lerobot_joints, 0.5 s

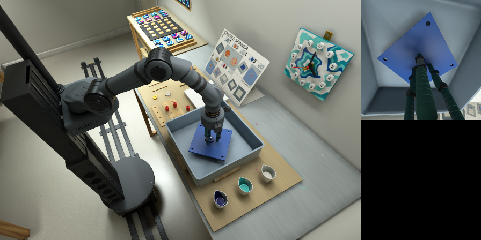R joints 53 -25 56 82 -13 48 89, 544 -334 890, 0 0 -100, -77 64 -1, 43. Torso joints 828. Base. Camera 228 -807 1737, 21 60 -77, 90 -43 -9
{"j1.pos": 53.1, "j2.pos": -25.0, "j3.pos": 56.4, "j4.pos": 81.8, "j5.pos": -12.7, "j6.pos": 48.3, "j7.pos": 88.9, "grip.pos": 34, "t1.pos": 828.3, "forward.pos": 0.0, "left.pos": 0.0, "turn_left.pos": 0.0}

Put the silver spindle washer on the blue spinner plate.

{"j1.pos": 52.4, "j2.pos": -26.2, "j3.pos": 46.5, "j4.pos": 85.8, "j5.pos": -14.6, "j6.pos": 55.3, "j7.pos": 83.1, "grip.pos": 34, "t1.pos": 828.2, "forward.pos": 0.0, "left.pos": -0.1, "turn_left.pos": 0.0}
